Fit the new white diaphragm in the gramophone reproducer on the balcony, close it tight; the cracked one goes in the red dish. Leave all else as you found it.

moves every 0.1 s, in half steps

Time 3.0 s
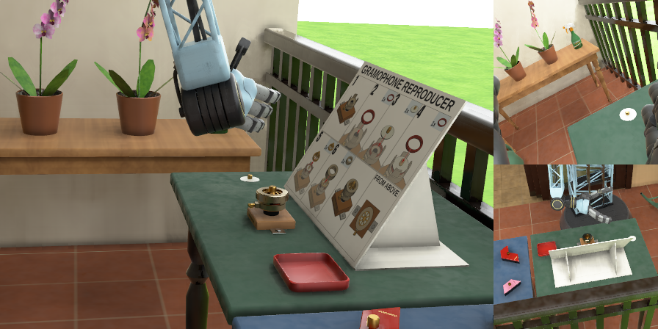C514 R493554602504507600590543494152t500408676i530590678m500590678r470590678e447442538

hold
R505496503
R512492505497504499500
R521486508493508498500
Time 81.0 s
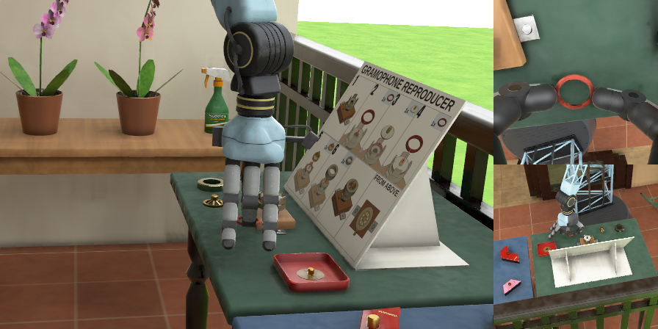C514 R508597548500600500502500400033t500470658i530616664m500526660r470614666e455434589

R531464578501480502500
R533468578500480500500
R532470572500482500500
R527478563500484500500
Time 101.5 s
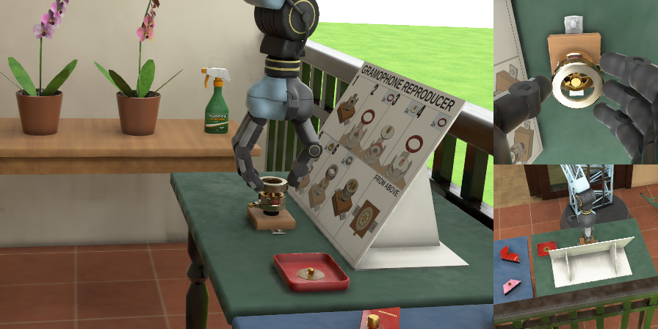C514 R518587573499600501401499487051t500463675i530531677m500538679r470532677e442443528

R500510500
hold
hold
hold
R500500500
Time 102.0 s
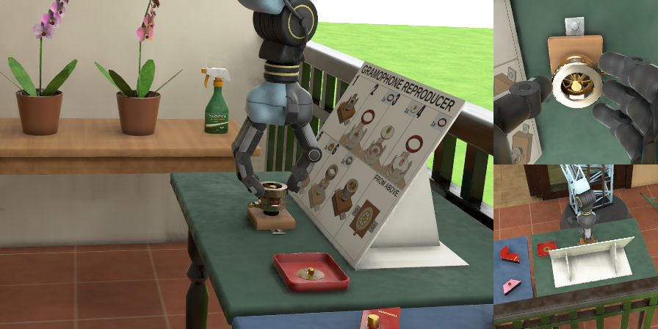C514 R518588573500600500401500487051t500464676i530530677m500538679r470531677e442443528

R501502497
R501504497
R500504500
R500506500
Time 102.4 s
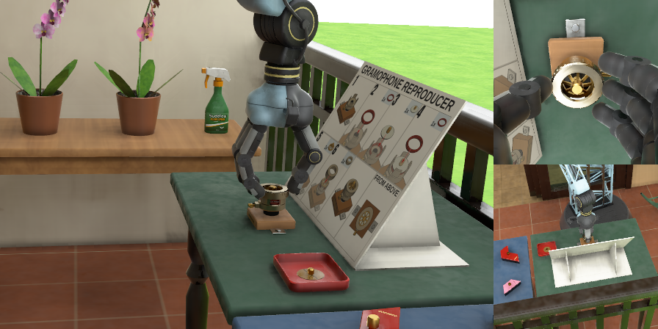C514 R518589572500600500401500487051t500464676i530530677m500538679r470531677e443444528

R500506500
R500506500
R498506501
R500498500
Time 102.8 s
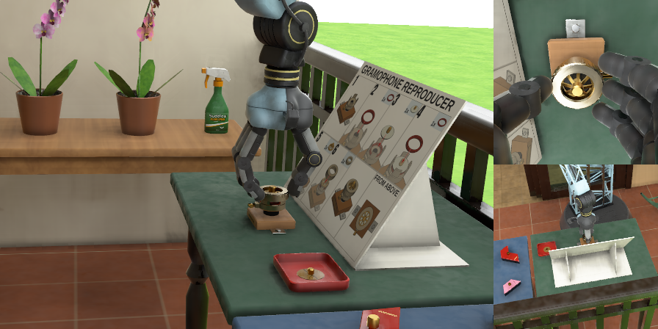C514 R518590572500600500401500487051t500464676i530530677m500538678r470531677e443444528

R500496500
hold
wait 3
R500500500500524500500t500507499i500499500m500489498r500499500
R500500500500550500500
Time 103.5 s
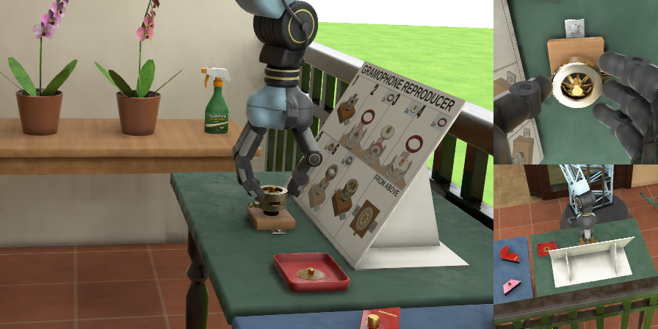C514 R518590572500600500400500494051t500464676i530530677m500538678r470531677e443444529

R498498501498574501500t500508499
R497498499498590501500
R497500499500596500500m500488498r500499500
R497500499500596500500
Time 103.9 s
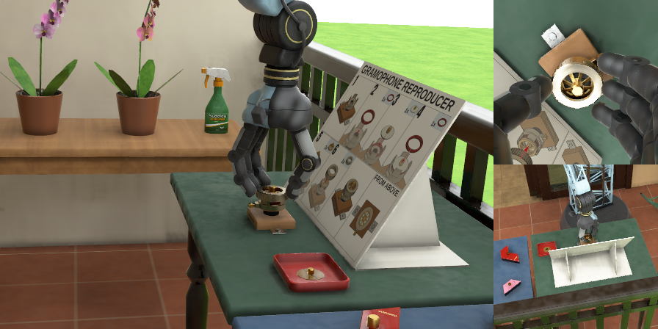C514 R518590572500600500415500553051t500464676i530530677m500538678r470530677e444438538

R497500499498598501500
R497500499498600501500e506480546
R497500499500602500500
R497500499500602500500
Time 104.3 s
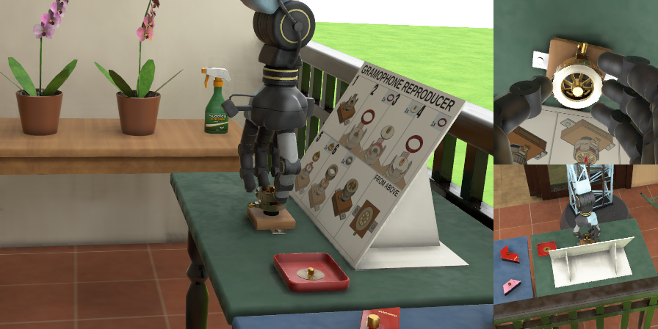C514 R517590572500600500474500596051t500464676i530530677m500538679r470529677e446433548

R498500501501600502500
R496500501501602502500
R496500501498606501500
R496500501498606501500
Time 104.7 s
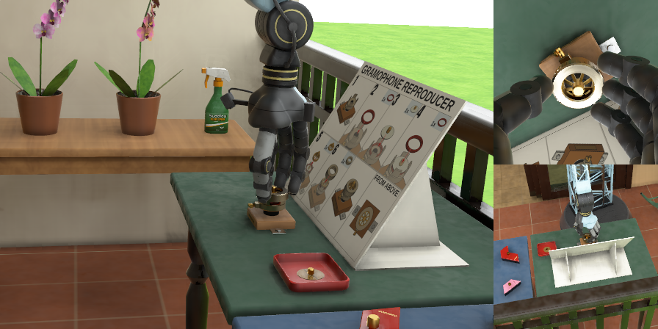C514 R517590572500600500548500587051t500464676i530530677m500539679r470529677e447430560

R498500501498606501500
R498502501498608501500
R499502503498610501500t500506499m500489498
R499500503500610500500
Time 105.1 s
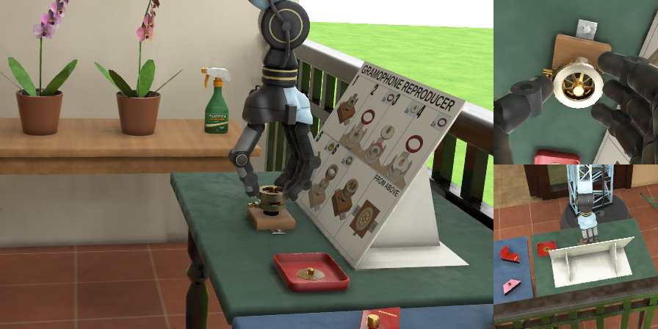C514 R517590572500600500597500525051t500465676i530530677m500539679r470529677e448428572

R498500501500610500500
R498502501498612501500
R501502502498612501500
R501502502498612501500r500501500
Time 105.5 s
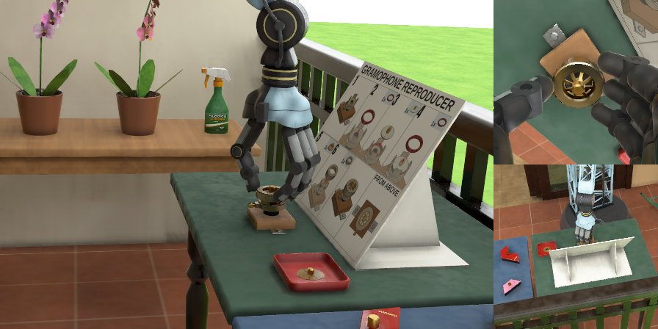C514 R517590573500600500584500445051t500465676i530530677m500539679r470529677e450428585

R500502500498612501500t500505499m500488497
R500502500498608501500
R500502500498606501500t500506499m500487497e506510551
R500502500498606501500r500499500
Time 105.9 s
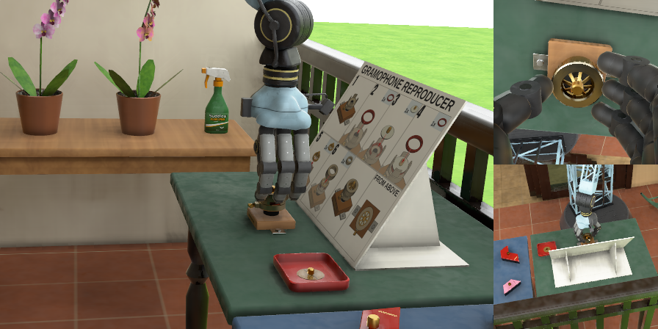C514 R518590573500600500517500402051t500464676i530530677m500538678r470530677e451429596

R499502498498606501500t500507499
R499502498498604501500t500508498
R499502498498602501500
R499502498498602501500
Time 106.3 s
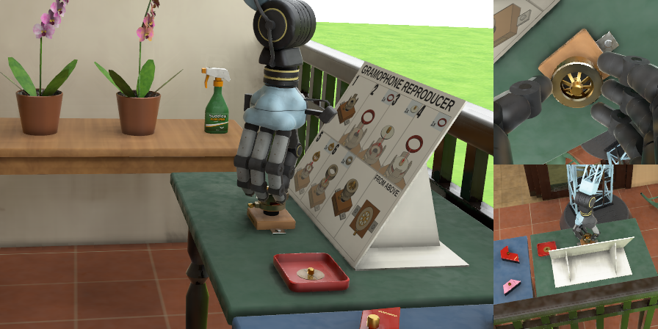C514 R518590573500600501443501418051t500463676i530530677m500537678r470529677e452432608

R499502498498602501500
R499502498498600501500
R497502499499598503500
R499502498499596503500
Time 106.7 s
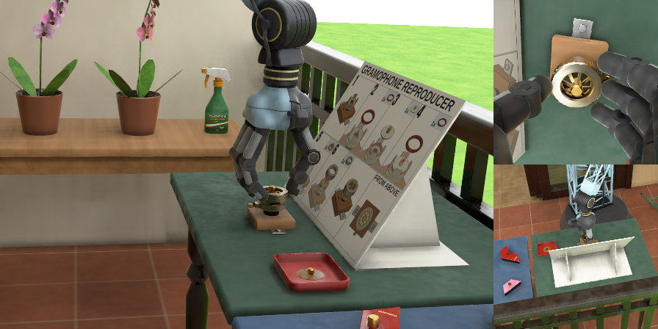C514 R518590572500600501402501479051t500463676i530530677m500537678r470529677e453437619

R499502498499582503500
R497502499498566501500
R497502499498538501500
hold
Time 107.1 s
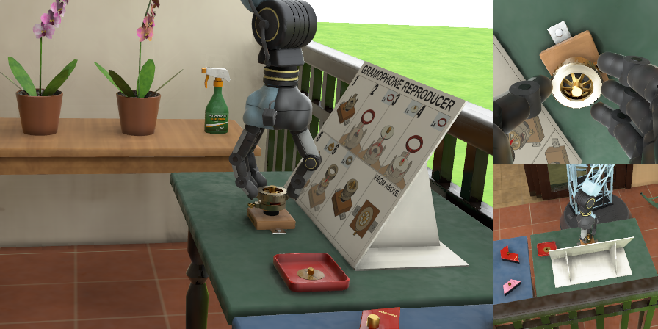C514 R518590572500600500404500528051t500463676i530530677m500537678r470529677e454441626

hold
Rt500507499m500491498
R497502499501500502500t500503500m500497500
Rt500499500m500501500
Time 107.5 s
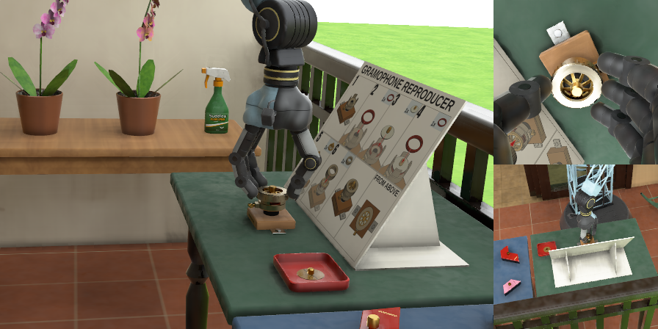C514 R518590572500600500404500529052t500463676i530530677m500538678r470529677e454441627

Ri500501500r500501500
R498502501500498500500t500499500i500502500m500501500r500502500
R500502500500494500500t500499500
R500502500500474500500t500498500i500503500m500503500r500503500
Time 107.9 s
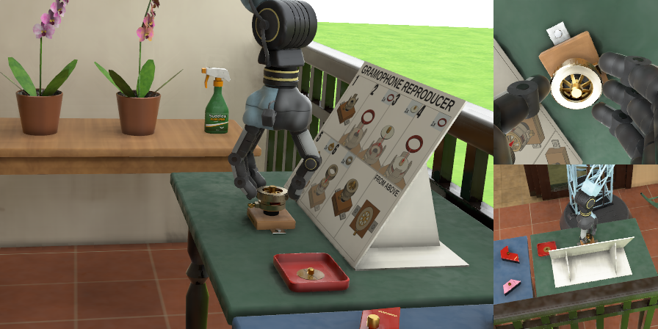C514 R518590572500600500403500525055t500461676i530531677m500539678r470531677e454441626

R501502502500450500500t500494499i500508500m500506499r500509500
R500500500500428500500t500490500i500512501m500509500r500513501
R501498502502412499500t500493500m500506500
R501498502502402499500i500507500m500502500
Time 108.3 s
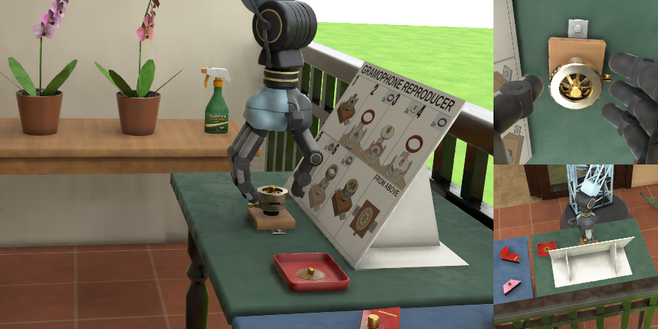C514 R518591572500600500405500469070t500453676i530542678m500547678r470543678e453437619

R500500500500400500500t500499500i500503500m500499500r500503500
R498500501500398500500m500498500
R499500503502398499500
R500498500502398499500
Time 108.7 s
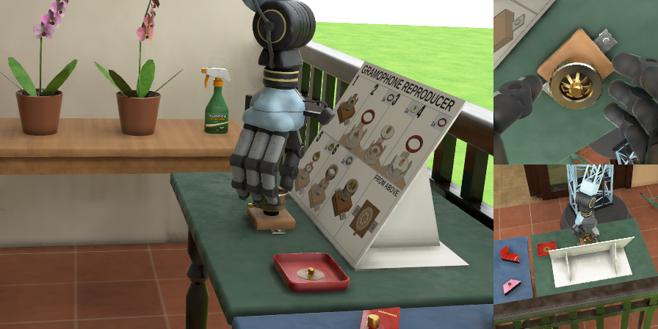C514 R518591573500600500453500412069t500453676i530544678m500545678r470544678e452433609

R498500501502398499500
R499500503502396499500
R498500501500394500500
R499500498500394500500
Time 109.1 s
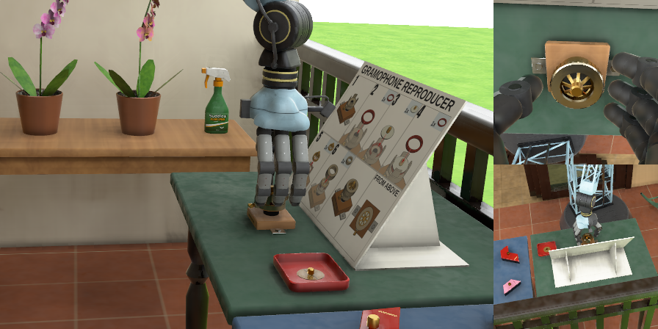C514 R517591573500600499529499404069t500453676i530544678m500545678r470545678e451430597

R498500501503392501500e496490434
R497500499503390501500
R499500498502390499500
R500500500502388499500
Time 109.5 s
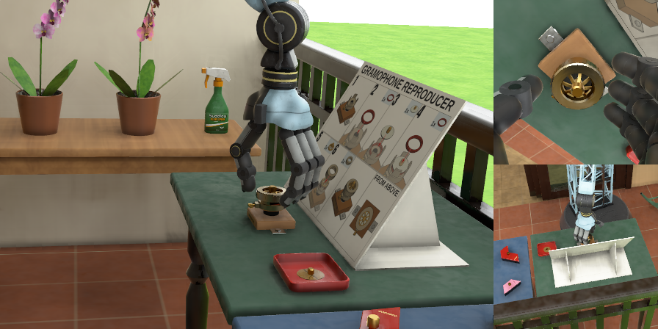C514 R517591573500600500590500456069t500453676i530544678m500545678r470545678e450428584

R499500498502388499500
R499502496500390500500
R499502498500390500500
R500500500503390501500
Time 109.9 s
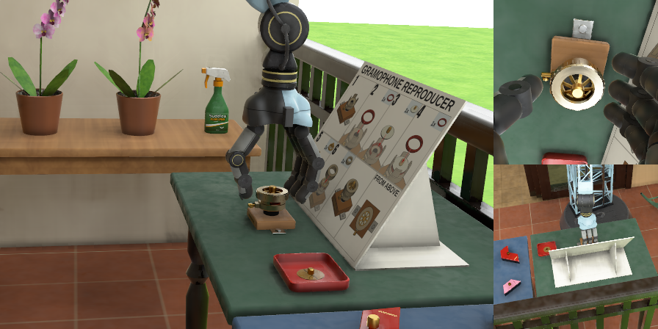C514 R517591572500600500593500538069t500453676i530544678m500545678r470545678e449428573

R499500498503392501500
R501500497502394499500
R500500500502394499500
R500500500500394500500
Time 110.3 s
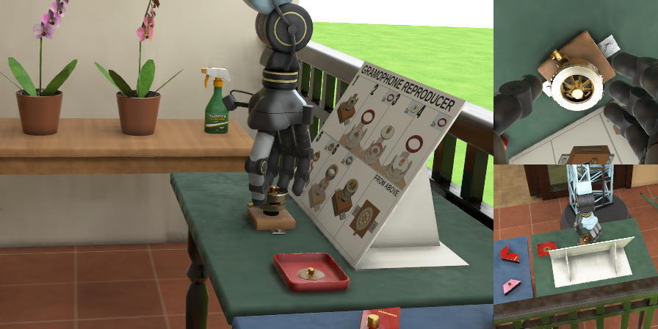C514 R517591572500600500546500589069t500453676i530544678m500545678r470545678e448430560

R502502499500396500500e493518439
R502502499502398499500
R501500497502400499500
R500500500502400499500
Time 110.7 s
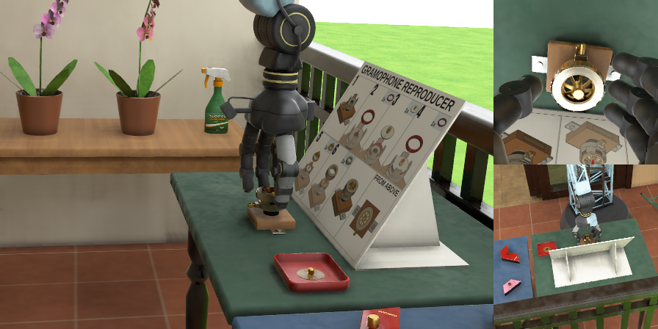C514 R517591572500600500463500593069t500453676i530544678m500545678r470545678e446434548

R501500502500400500500
R502500499500402500500
R503500501502404499500
R501502502502404499500
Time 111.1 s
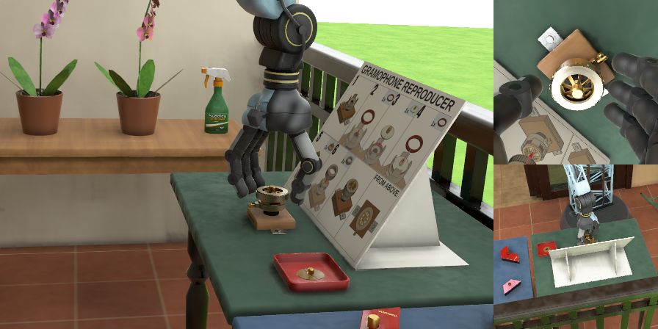C514 R518591572500600500410500544069t500453676i530544678m500545678r470545678e445439537

R501502502500406500500
R501500502500418500500
R501500502500434500500
R500500500500462500500e496516476
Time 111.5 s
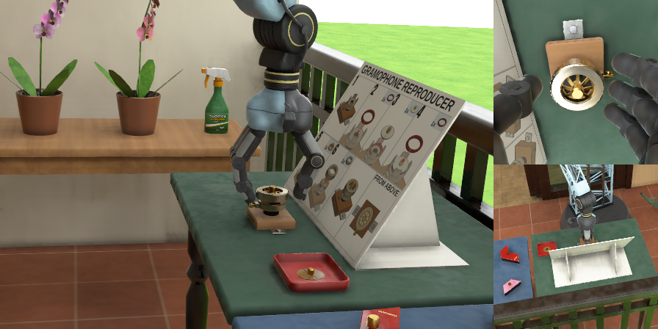C514 R518591572500600500401500489069t500453676i530544678m500545678r470545678e444444530

hold
hold
hold
Rt500502500i500499500m500499500r500499500
R498500501t500505500i500495500m500495500r500495500
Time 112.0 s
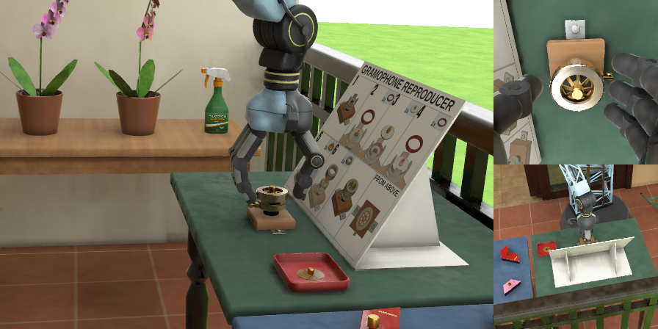C514 R518592572500600500401500487069t500453676i530544678m500545678r470544678e444445528

Rt500508500i500492500m500492500r500492500
Rt500511500i500489500m500489500r500489500
Rt500502500i500499500m500499500r500499500
R500500500500504500500t500505499i500499500m500498500r500499500
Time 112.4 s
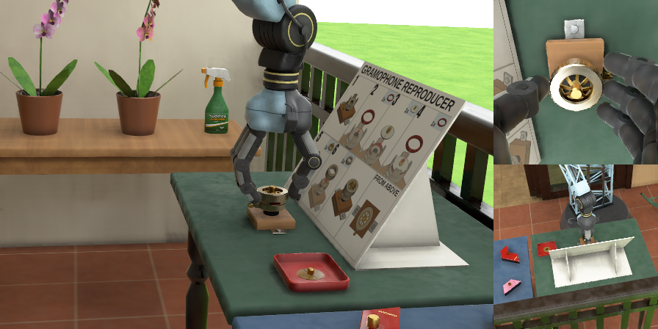C514 R518592572500600500401500487054t500461676i530535678m500538678r470536678e444445528

R500500500500524500500t500507498i500498499m500496499r500498499
R500500500500548500500t500510498i500496499m500494499r500496499
R500500500500572500500t500509498i500496499
R499500498500590500500t500510498i500495500m500491499r500495500
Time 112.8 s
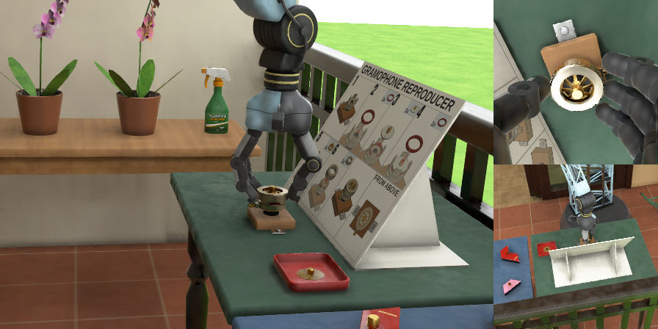C514 R518592572500600500402500520053t500463676i530533677m500539678r470534677e445442532

R497500499500596500500t500510498i500496500
R498500501500598500500t500510498
R498500501498598501500t500511498i500498500m500490499r500498500
R498500501498600501500m500489498
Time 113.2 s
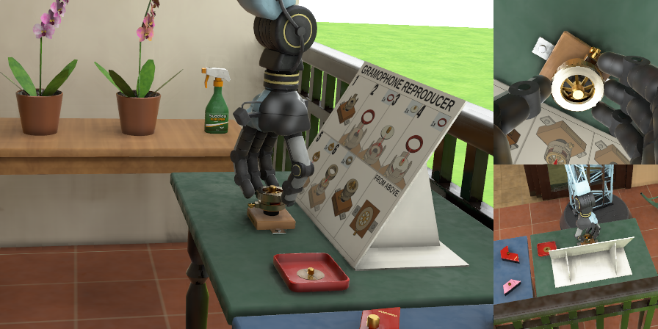C514 R518592572500600500440500580052t500463676i530530677m500539678r470530677e446437543

R496500501498600501500
R496500501498600501500
R498500501498602501500e505484549
R498500501500604500500
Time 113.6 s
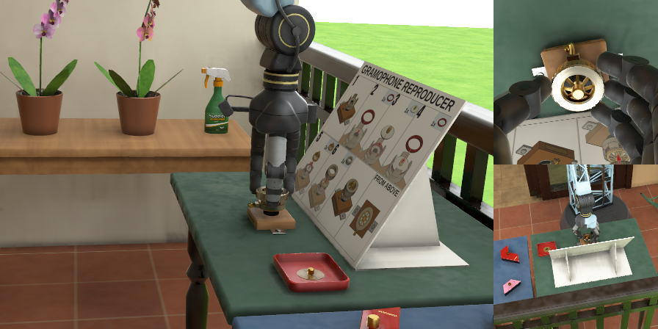C514 R517592572500600500511500599052t500464676i530529677m500539678r470529677e447432554

R499500503500606500500
R499500503498606501500
R499500503498606501500
R499500503498608501500
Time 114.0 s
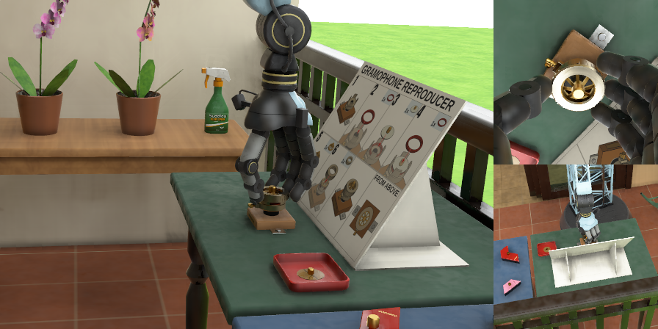C514 R517592572500600501579500561052t500464676i530529677m500539678r470529677e448430565

R501500502498610501500
R501500502498610501500
R501500502498610501500
R501500502498612501500
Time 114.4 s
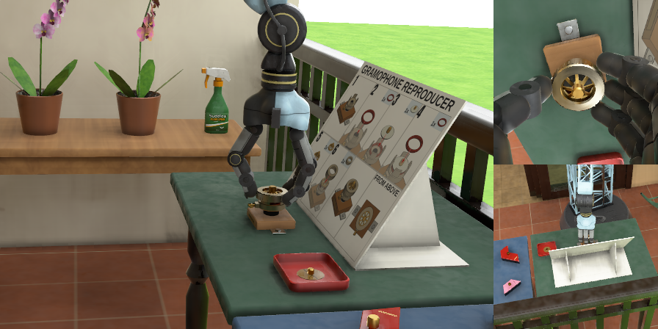C514 R517592572500600500599500484052t500464676i530529677m500539678r470529677e450428578

R502500499498612501500
R502500499498610501500
R502500499500610500500
R501500497500610500500
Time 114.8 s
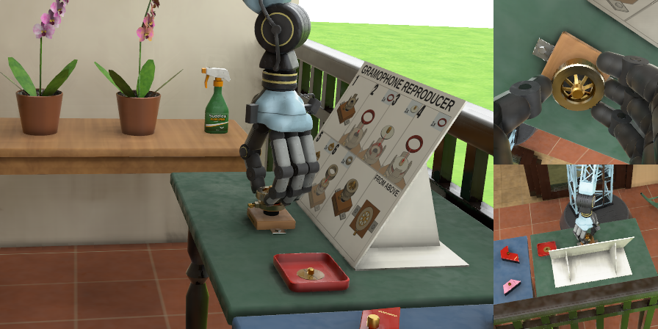C514 R517592573500600500554500416052t500464676i530529677m500539678r470529677e451429591

R499500498498608501500e506510551
R499500498498606501500
R499500498498606501500
R499500498501606502500
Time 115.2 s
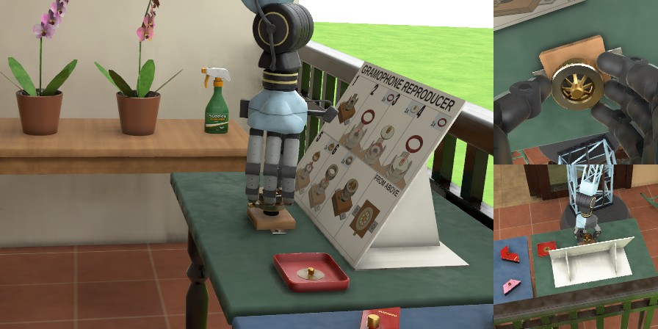C514 R518592573500600500477500403052t500464676i530529677m500539678r470529677e452431602

R499500496500602500500
R499500496498600501500
R497500497498602501500
R497502497499602503500
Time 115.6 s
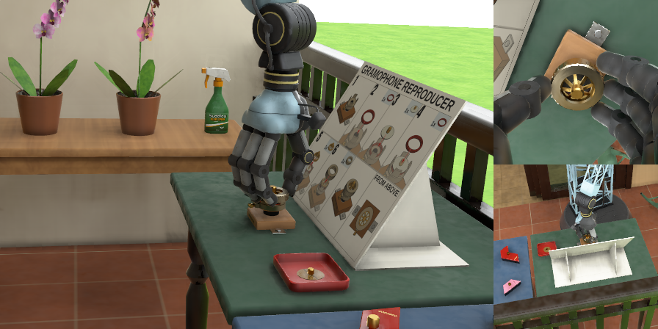C514 R518592573500600500416500446052t500463676i530529677m500538678r470529677e453435614

R497500497499598503500
R497500497498596501500
R495500497498582501500
R495502497498564501500
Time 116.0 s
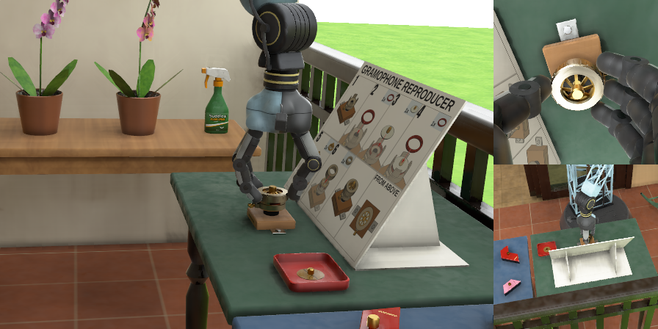C514 R518592572500600500401500512052t500463676i530529677m500538678r470529677e454441624

R496500499501538502500
R496500499
hold
hold
Rt500508498m500491498
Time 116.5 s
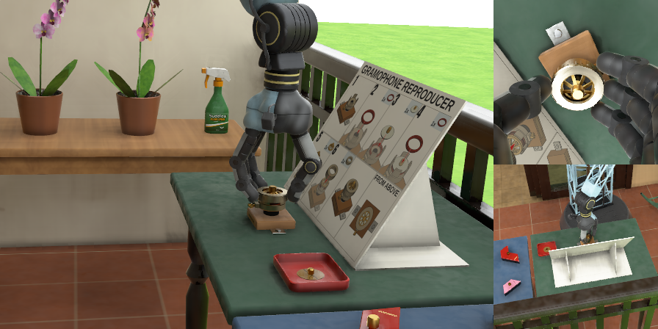C514 R518592572500600500404500529052t500463676i530529677m500539678r470529677e455442626

Rt500503500m500497500
Rt500499500m500501500
Ri500501500r500501500
R496502499500500500500t500499500i500502500m500501500r500502500
R498502501500496500500m500501500
R498500501500476500500t500498500i500503500m500503500r500503500
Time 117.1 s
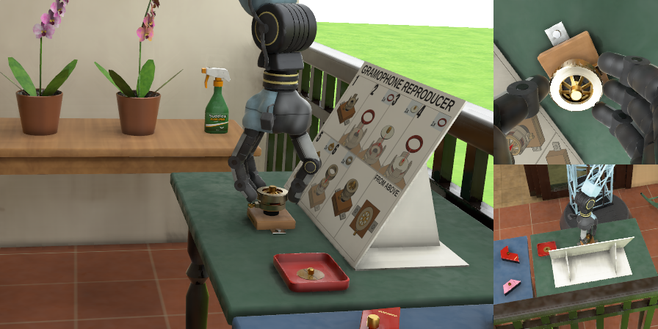C514 R518592572500600500404500528056t500461676i530530677m500540679r470531677e454442626

R500500500500450500500t500494499i500508500m500506499r500508500
R501500502500426500500t500490499i500513500m500508499r500513500
R501500502500410500500t500492500m500506500
R499498503500402500500t500497500m500502500
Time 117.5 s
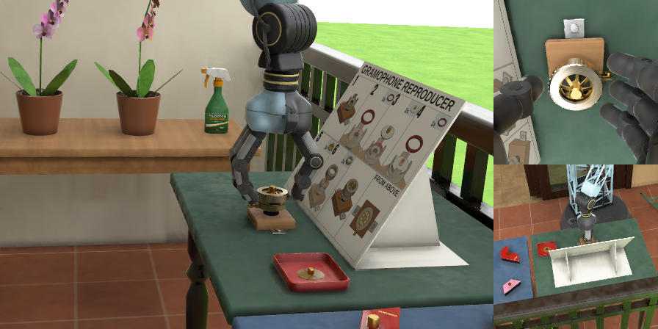C514 R518592573500600500402500478071t500453676i530541677m500547678r470542677e454438619

R498498501502400499500m500499500
R501498502502400499500i500502501m500498500r500501501
R499500503502400499500m500497500
R499500503500398500500m500498500
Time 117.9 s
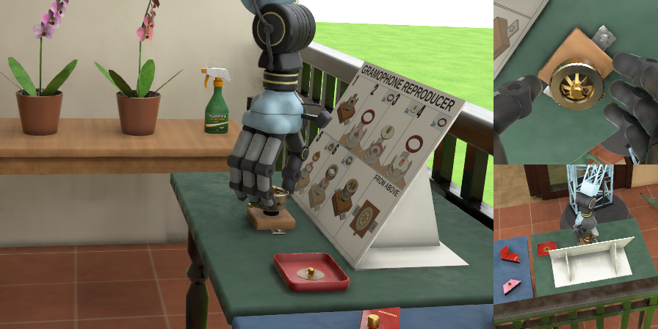C514 R518592573500600500444500417070t500452676i530545678m500546678r470545678e453433609

R497500499500396500500
R498500501502394499500
R498498501502394499500
R497498499502394499500
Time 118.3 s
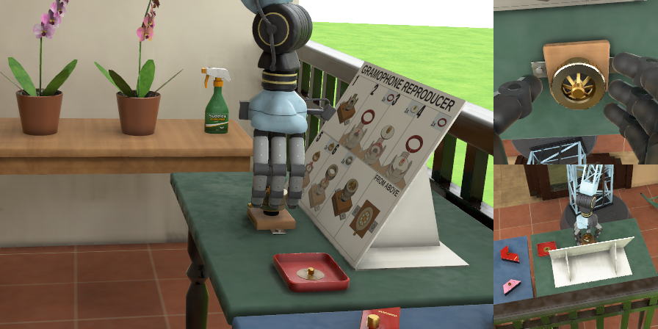C514 R517592573500600500510500400069t500452676i530545678m500545678r470544678e452430597

R497500499503392501500
R497500499503390501500
R497500499500390500500
R497498499502390499500e492496437
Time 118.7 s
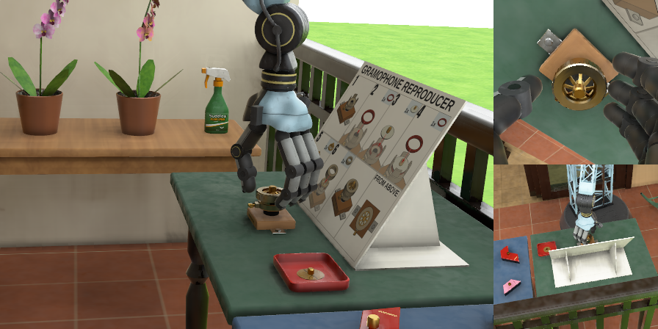C514 R517592573500600500585500447069t500452676i530545678m500545678r470544678e450428585

R499498498502390499500
R501500496502390499500
R499500498500388500500
R499500498501390502500
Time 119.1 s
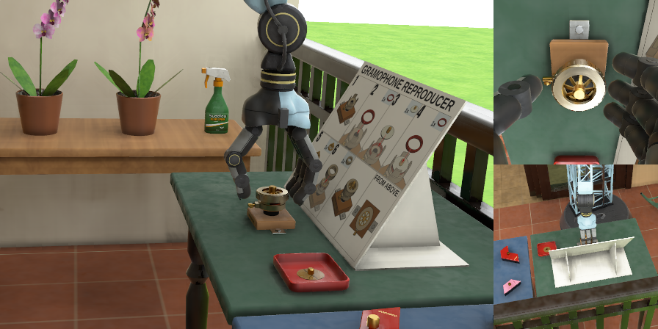C514 R517592572500600500596500528069t500452676i530545678m500545678r470544678e449428573

R499500498501392502500
R501500497502394499500
R502500499502394499500e493512433
R501500497502394499500
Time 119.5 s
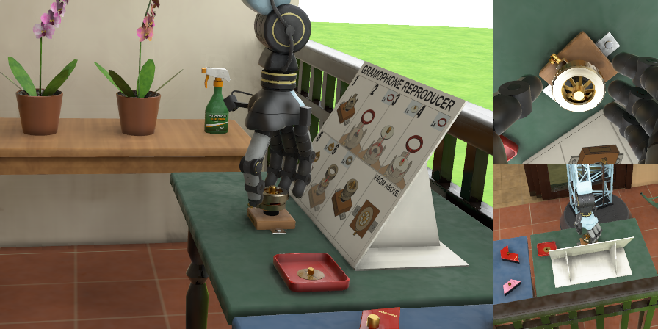C514 R517592572500600500547500588069t500452676i530545678m500545678r470544678e448430560

R504500499502396499500
R503500501500398500500
R503500501500400500500
R503500501502400499500
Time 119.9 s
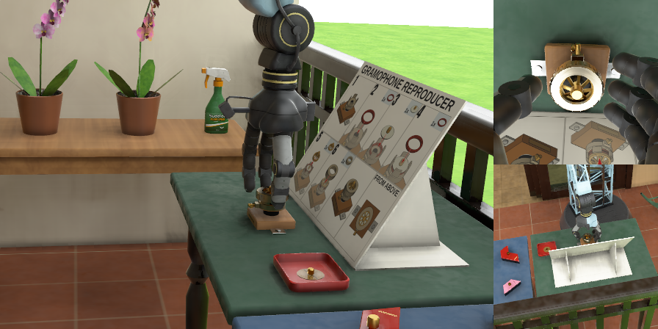C514 R517592572500600500472500596069t500452676i530545678m500545678r470544678e446434548

R502500499502400499500
R502500499500402500500
R501500502500404500500
R501500502500404500500
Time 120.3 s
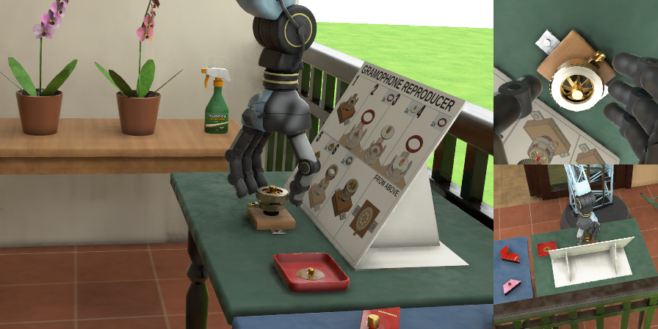C514 R518592572500600500414500552069t500452676i530545678m500545678r470544678e445439538

R501500502502406499500e494532449
R501500502502418499500
R501500502500436500500
R501500502500462500500
